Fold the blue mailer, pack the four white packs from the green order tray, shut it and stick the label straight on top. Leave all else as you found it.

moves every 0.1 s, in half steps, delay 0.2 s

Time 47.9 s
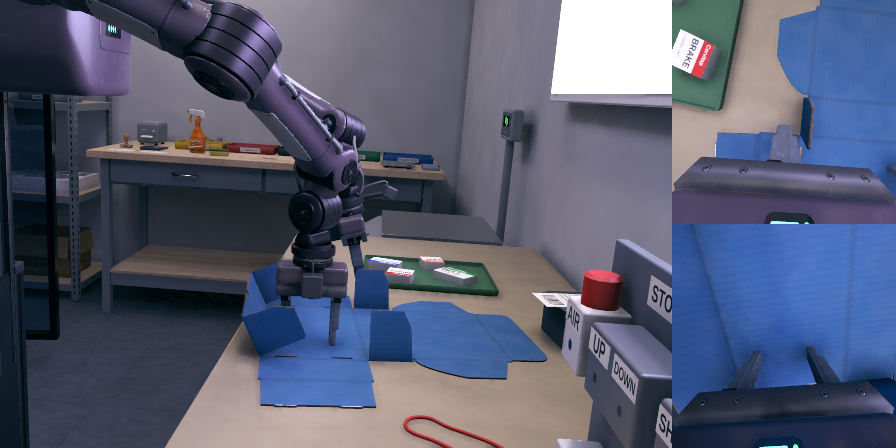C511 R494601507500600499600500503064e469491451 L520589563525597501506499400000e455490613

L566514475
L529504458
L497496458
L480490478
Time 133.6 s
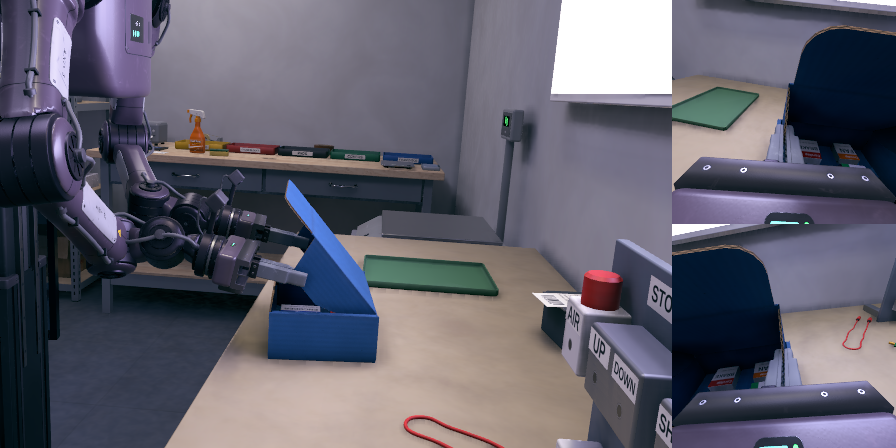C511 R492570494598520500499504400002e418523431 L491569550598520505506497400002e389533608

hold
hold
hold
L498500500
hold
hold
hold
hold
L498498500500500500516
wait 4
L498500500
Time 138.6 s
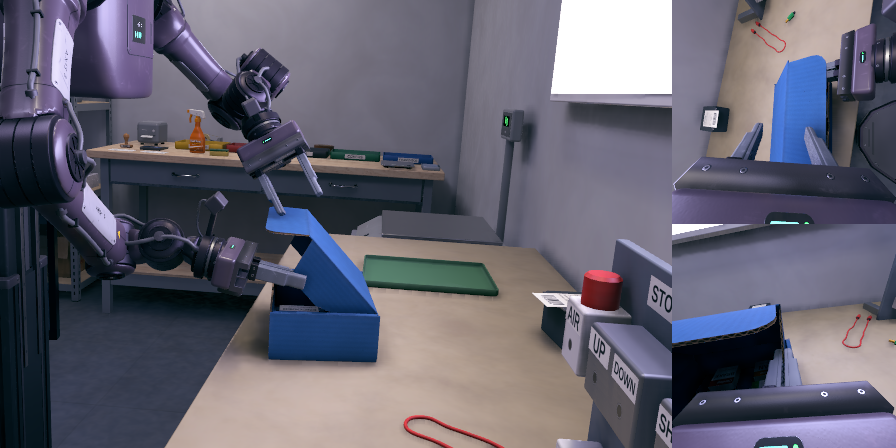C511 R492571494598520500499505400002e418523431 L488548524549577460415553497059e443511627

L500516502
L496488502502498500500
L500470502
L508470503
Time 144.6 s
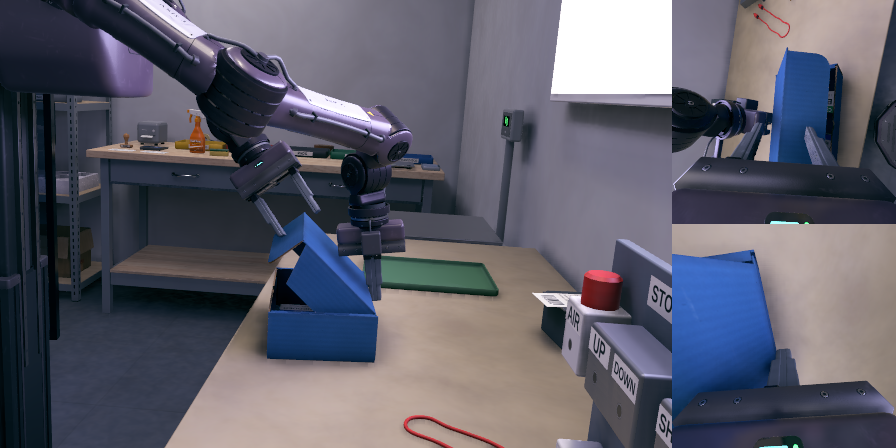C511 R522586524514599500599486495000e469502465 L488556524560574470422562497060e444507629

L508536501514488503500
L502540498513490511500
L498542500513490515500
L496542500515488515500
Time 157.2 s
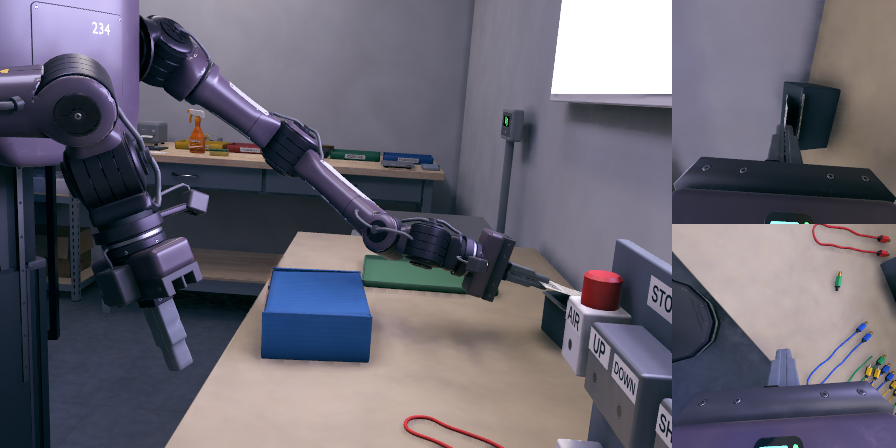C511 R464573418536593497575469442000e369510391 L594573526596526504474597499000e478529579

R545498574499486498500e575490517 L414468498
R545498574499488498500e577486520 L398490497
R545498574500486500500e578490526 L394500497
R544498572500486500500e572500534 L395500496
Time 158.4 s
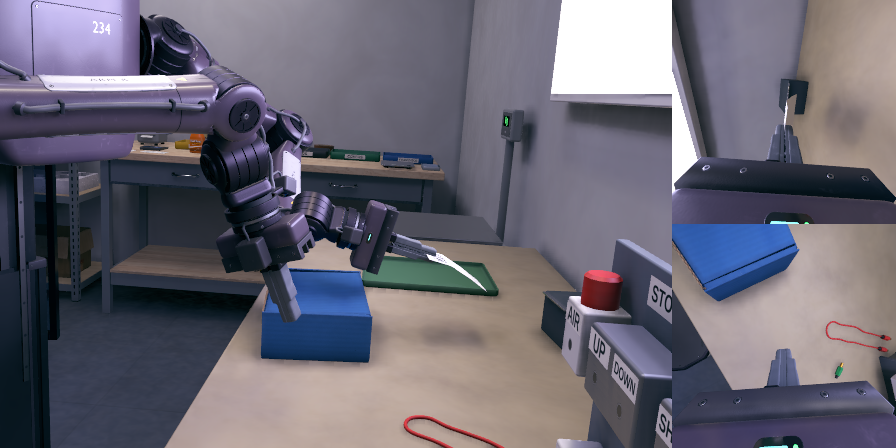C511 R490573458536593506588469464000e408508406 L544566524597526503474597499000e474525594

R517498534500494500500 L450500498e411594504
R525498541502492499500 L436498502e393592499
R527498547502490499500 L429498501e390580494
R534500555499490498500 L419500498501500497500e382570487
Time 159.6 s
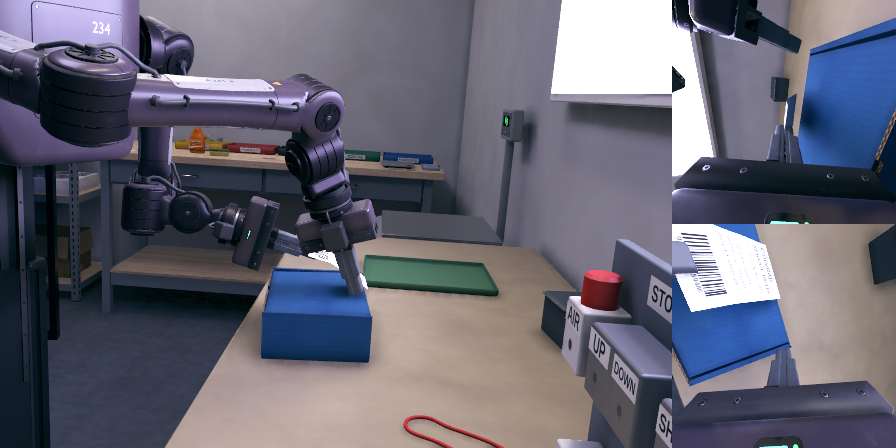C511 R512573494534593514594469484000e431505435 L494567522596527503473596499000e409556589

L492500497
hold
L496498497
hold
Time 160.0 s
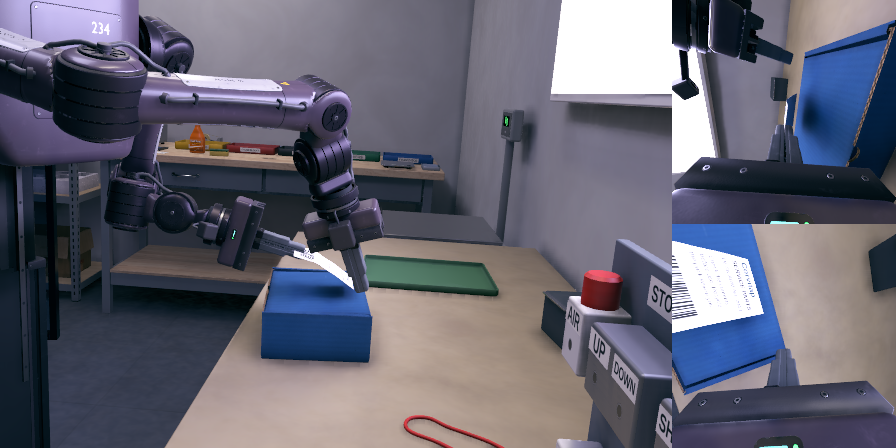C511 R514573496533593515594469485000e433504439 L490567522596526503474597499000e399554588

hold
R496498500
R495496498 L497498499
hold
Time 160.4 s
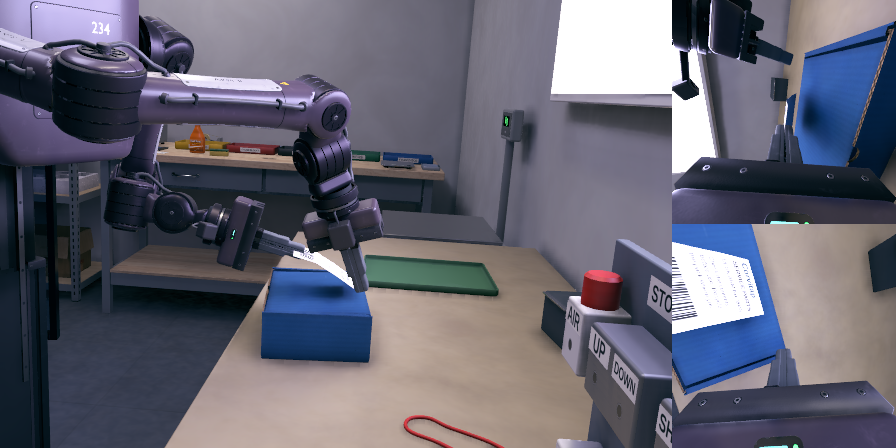C511 R514573496533593515594469485000e433504439 L490567521597526503474597499000e399554588

hold
hold
R494498514 L495506507e493496504
R491498531 L493514512e484492508
R487500551 L494518510e481494503
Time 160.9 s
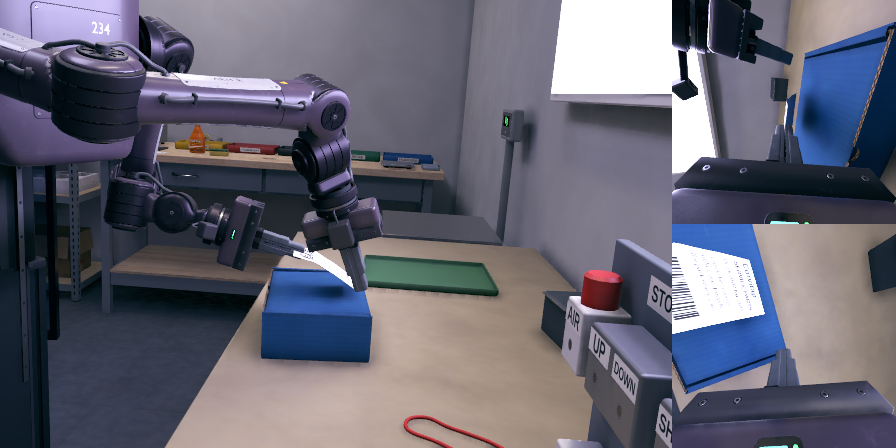C511 R514573496533593515594469485000e433504439 L490567521597526503474597499000e399554588

R486500563 L494522505e482496495
R485498570 L492528502e475494490
R484498568 L487532497e469492486
R483508562 L487530497
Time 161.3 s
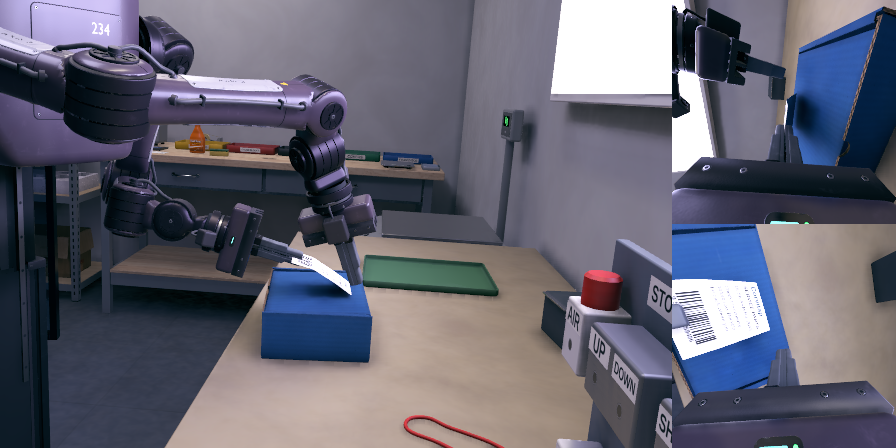C511 R512573506533593515594469485000e435505445 L489571523597526503474597499000e395553589

R484518553 L488526499
R487526533 L493516499
R491530513
R492524502
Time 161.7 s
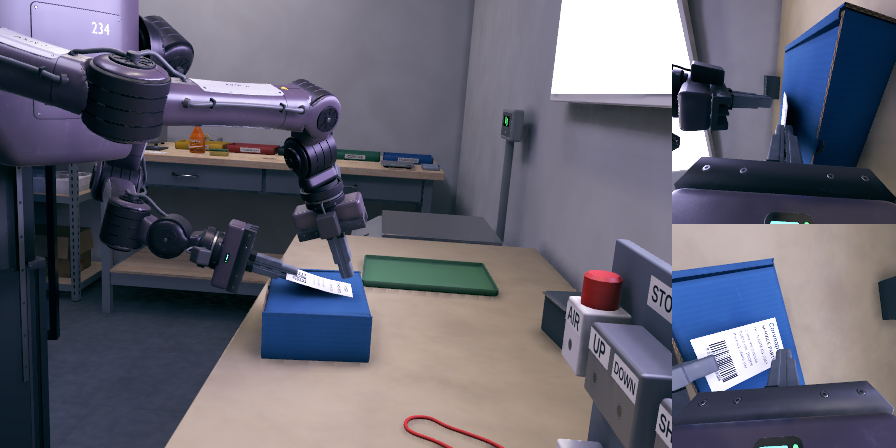C511 R509575520533593515594469485000e436506455 L487578523597526503474597499000e391551588

R493514499
R496510500
R497510499
R498508501
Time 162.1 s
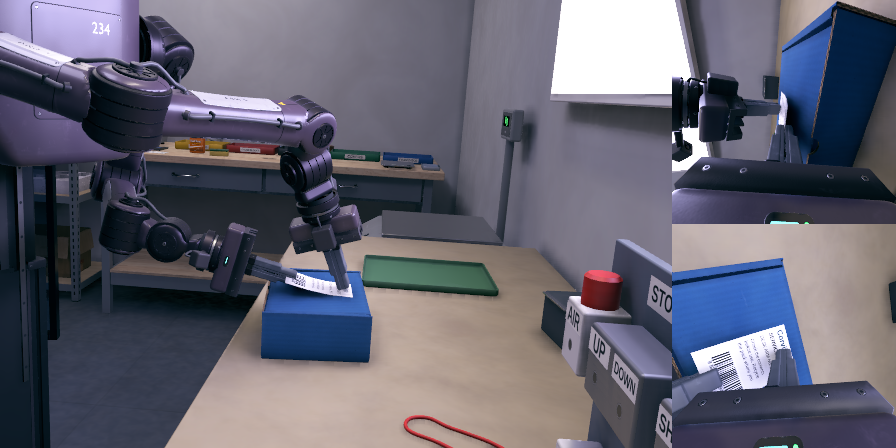C511 R508581522533593515594469485000e436508456 L487578523597526503474597499000e391551588

hold
hold
L496498500500498500515
L496498500500498500510
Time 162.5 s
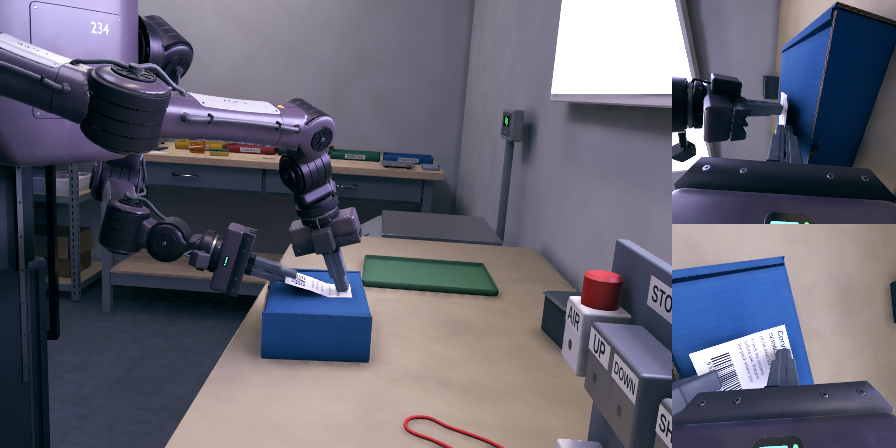C511 R508582522533593515594469485000e435509457 L487578523597526503474597499000e391551588

hold
hold
hold
hold
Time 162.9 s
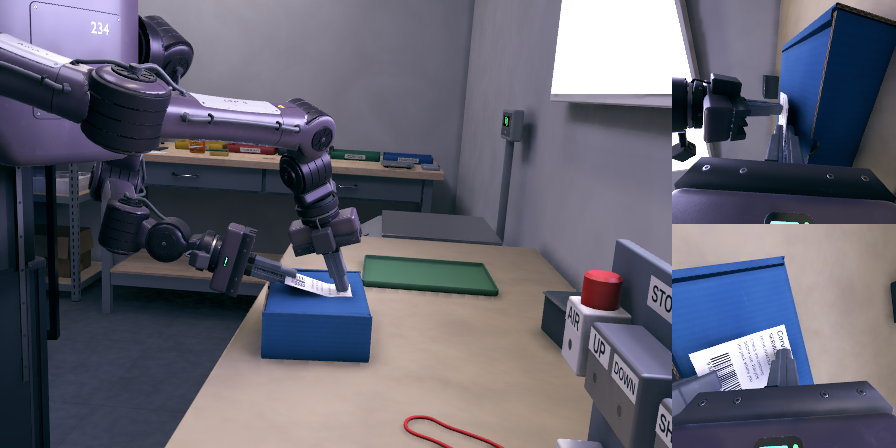C511 R508582522533593514594469485000e435509457 L487578523596526503474597499009e390552587

L491496500e488496499
L479492499e469488495
L460490504e456478502
L437490513
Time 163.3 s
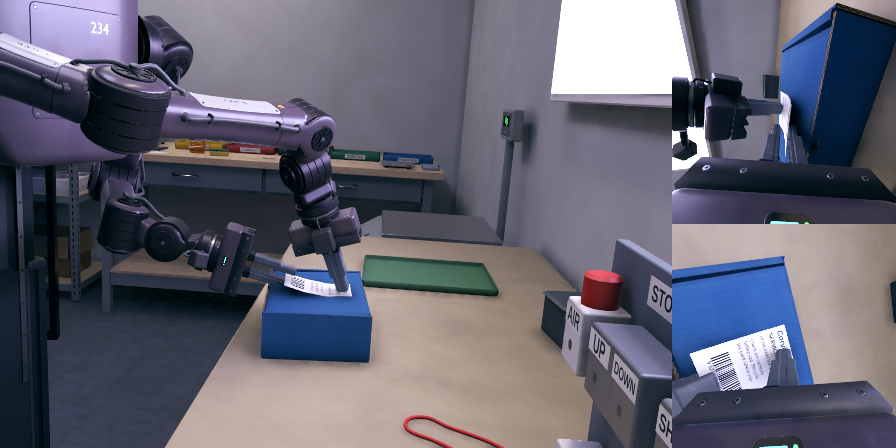C511 R508582522533593514594469485000e435509457 L486578523596526503474597499010e389551587

L437488535
L461482566
R496500500 L480478586
R493488499500500500500 L487476591
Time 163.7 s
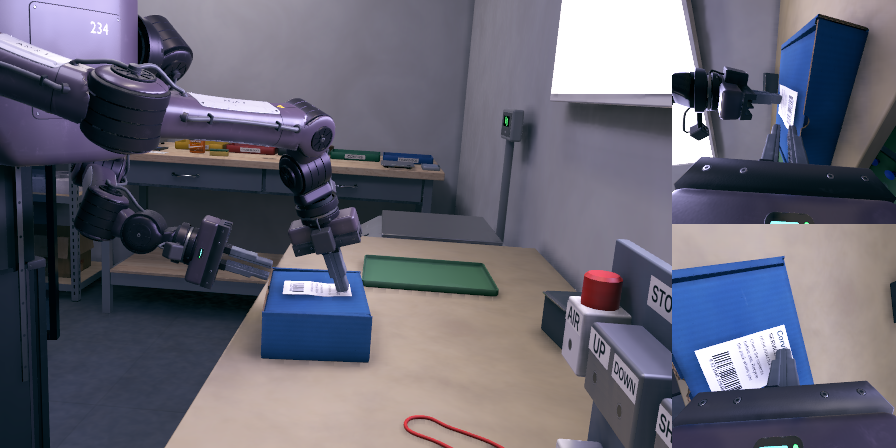C511 R508582522534593515594469485000e435509457 L475576527596526503474596499010e381544592

R475482499 L486476589
R447484497 L485476588
R446496495 L485478574
R470510497 L489482554
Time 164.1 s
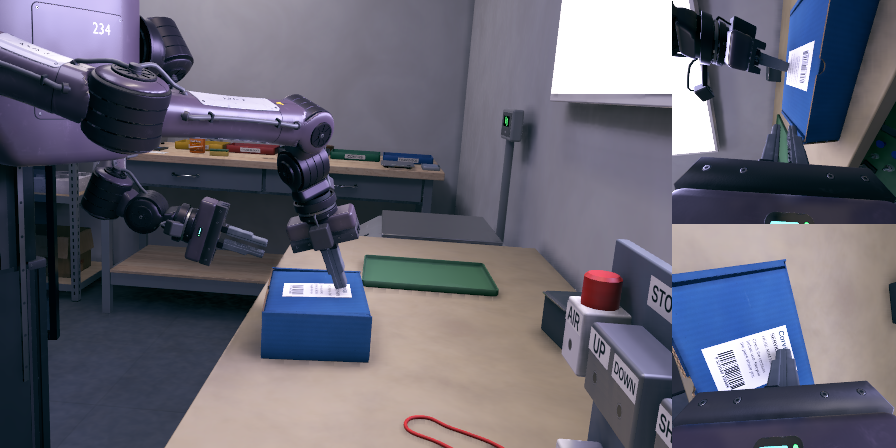C511 R506580522533593514594469485000e435509454 L471571547596526503474596499010e382530611

R488518499 L494490534
R498518501 L499496516
R500510500
hold
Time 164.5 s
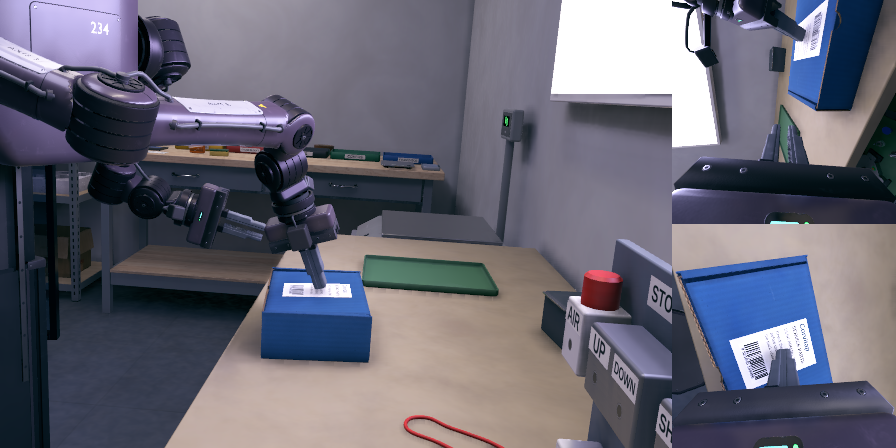C511 R498581522534593515594468485000e434512450 L469568560596526503474597499010e385517621

R497500499
R495488498
R472482498e499492485
R439484499
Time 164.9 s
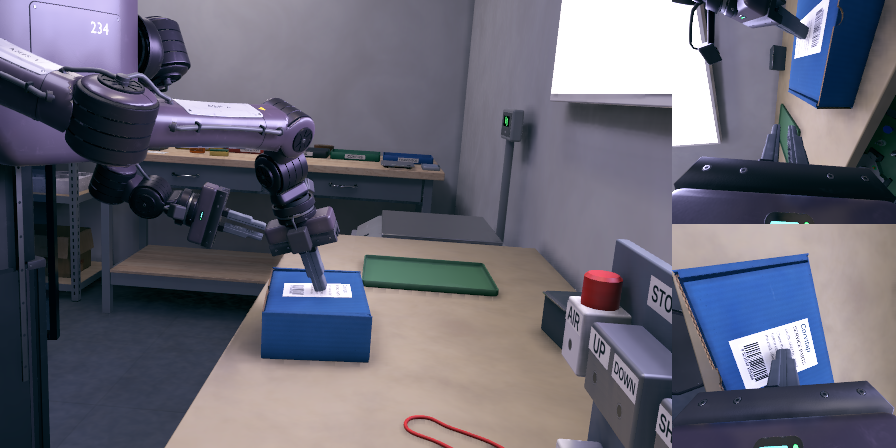C511 R498582522534593515594468485000e434512450 L470567560596526503474597499010e386517621

R436496496
R463510498 L495498498
R488518499
R497518499
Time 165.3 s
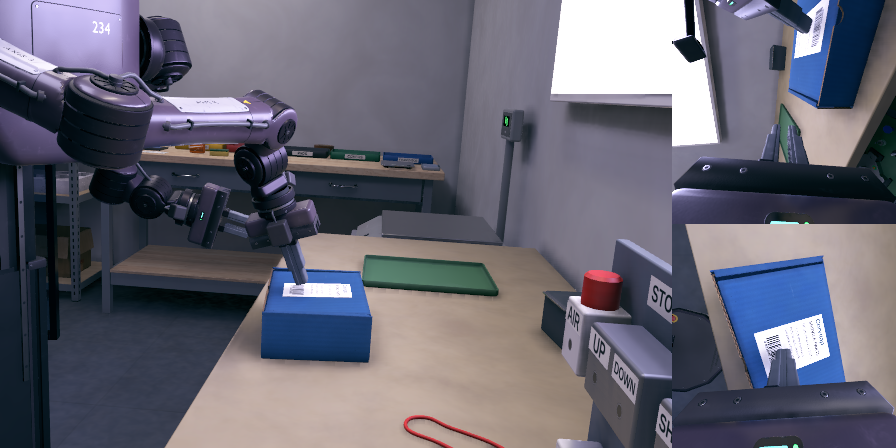C511 R489579521534593515594468485000e432513445 L470567560596526503474597499010e385517621

R497512499
hold
hold
hold
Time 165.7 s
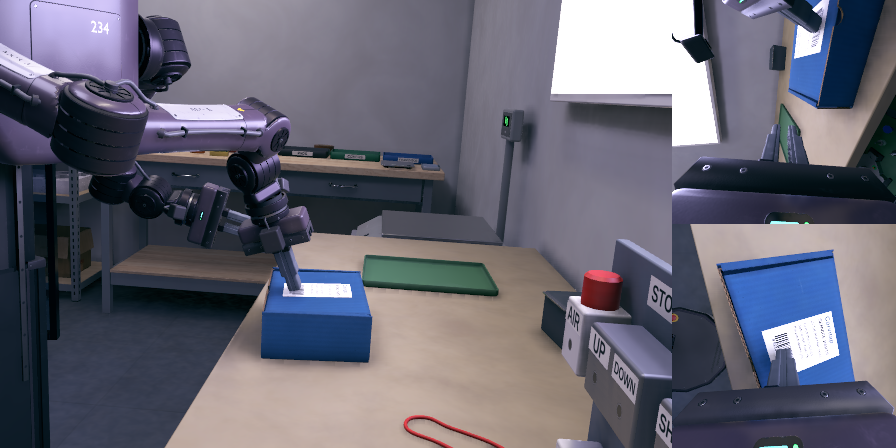C511 R487582521534593515594468485000e432514445 L469567560596526503474597499010e385517621

hold
hold
L498500501
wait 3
R497478499 L499498498500500500540
R497450495500502500540e510470493 L499498498500500500540
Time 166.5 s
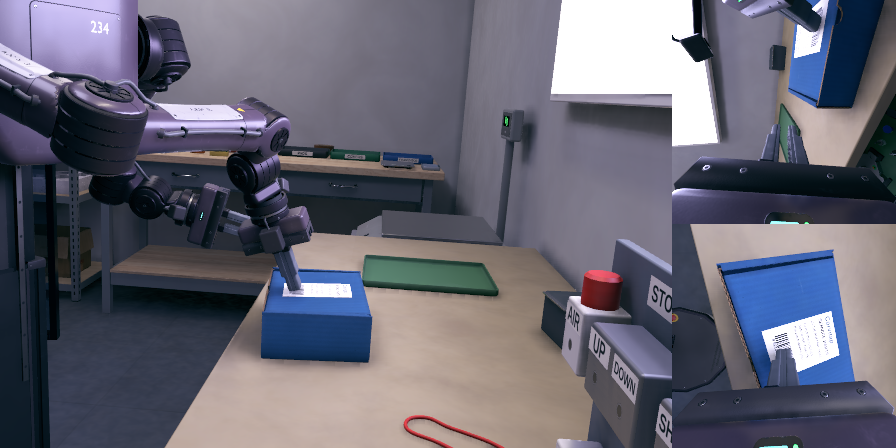C511 R487582521534593515594468485000e432514445 L470568561596526503474597499010e386517621

R496438473504510498540e509448469 L497498499500500500540
R492440448508520498540e500438442 L496498500500500500540
R490452429513526498540e489438427 L495498498499500498540
R489464419514530497540e475454423 L496498497499500498540
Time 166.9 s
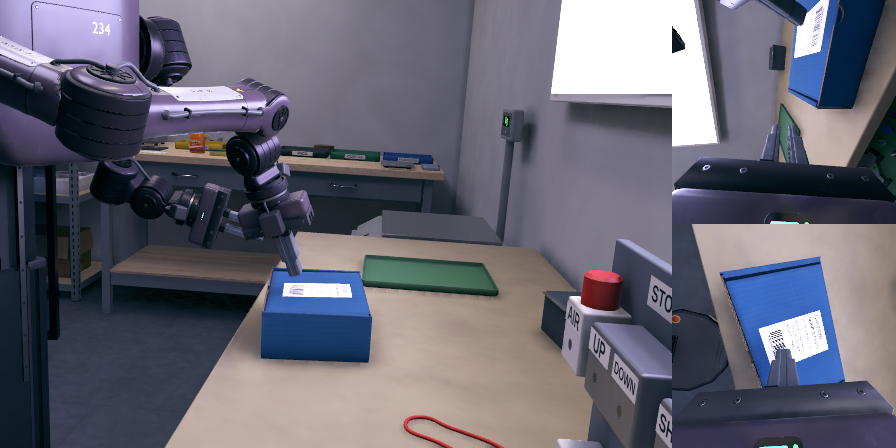C511 R487574519535593514593468482000e433508441 L470568561596526503474596499010e386517621

R488468417514530497540e464478422 L497498499502500499540
R490472420513530498536 L498498501502500499530
R492478435510524497500 L498500501500500500500
R493482454508518498500
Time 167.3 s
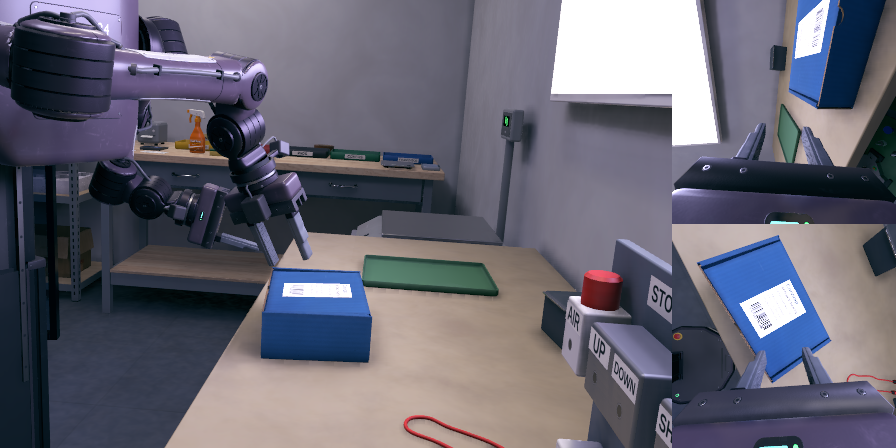C511 R485565502540590516586469458058e428498424 L470568560597526503474597499058e386517621

R496490478
R497498495500502500500
R497500499
hold
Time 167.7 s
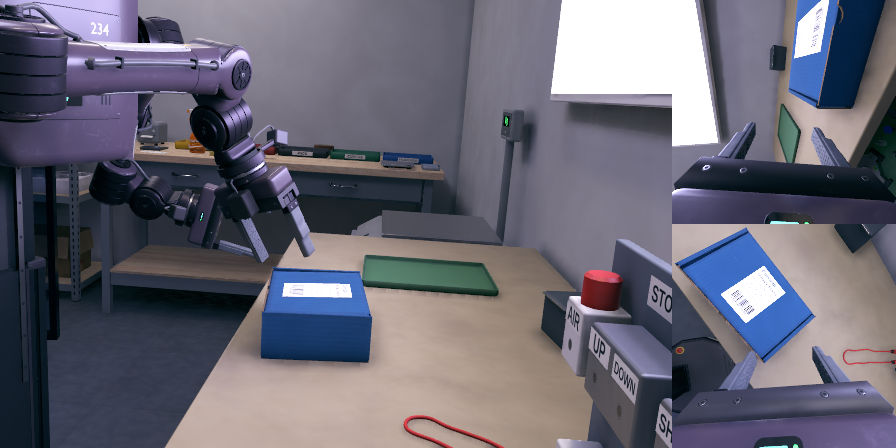C511 R484561491543589515579471445080e421498415 L470568560597526503474597499080e386517621

hold
hold
hold
L497498499
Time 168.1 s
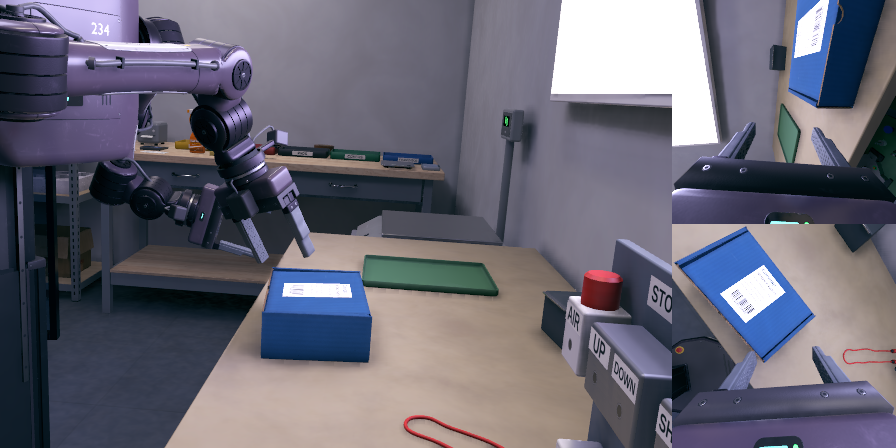C511 R484561491543589515578471445080e421498415 L470568561597526503474597499080e386517621

hold
hold
hold
hold
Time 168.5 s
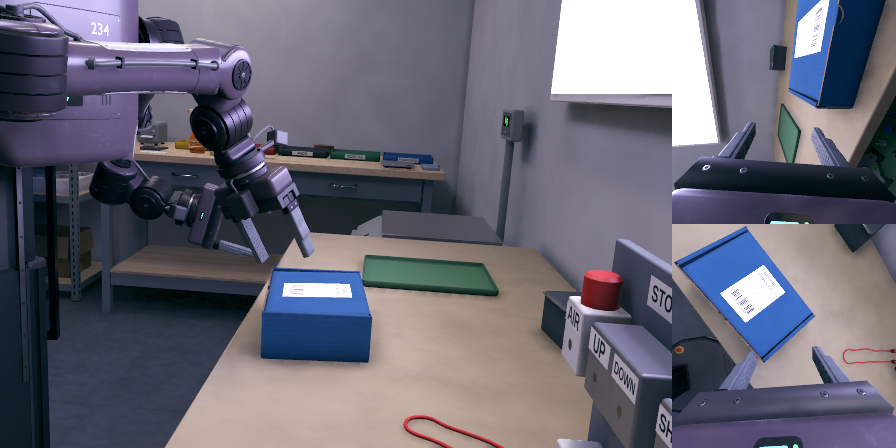C511 R484561491543589515578471445080e421498415 L470568561597526503474597499080e386517621

hold
hold
hold
hold
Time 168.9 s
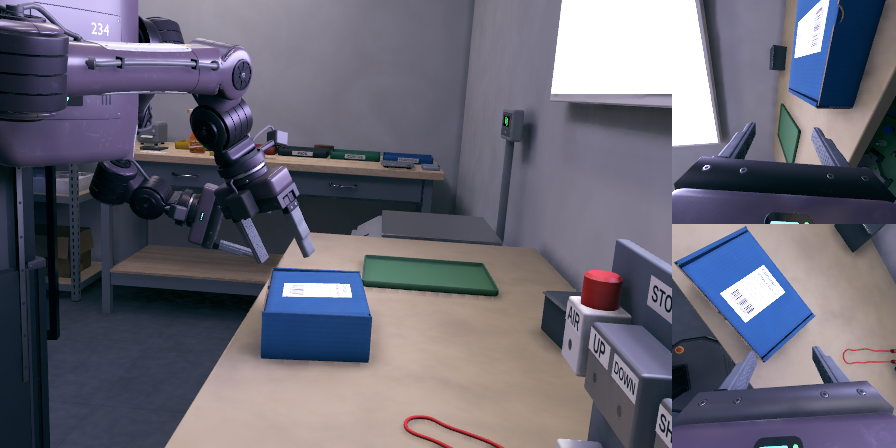C511 R484561491543589515578471445080e421498415 L470568561597526503474597499080e386517621

done
